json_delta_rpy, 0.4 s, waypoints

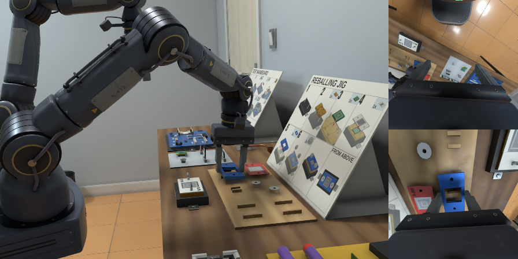R 561 -163 34, -7 9 -99, -94 33 10, 55. L 396 48 294, 0 0 -100, 0 100 0, 110. Camera -1 -1025 349, 46 87 -19, 88 -48 -6

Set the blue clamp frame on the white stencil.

{"right": {"position": {"x": -33.7, "y": -12.4, "z": 43.4}, "rotation": {"roll": -1.7, "pitch": -1.4, "yaw": -1.1}, "grip": 0.41}, "left": {"position": {"x": -0.3, "y": 0.1, "z": 0.2}, "rotation": {"roll": 0.0, "pitch": -0.1, "yaw": 0.0}}}
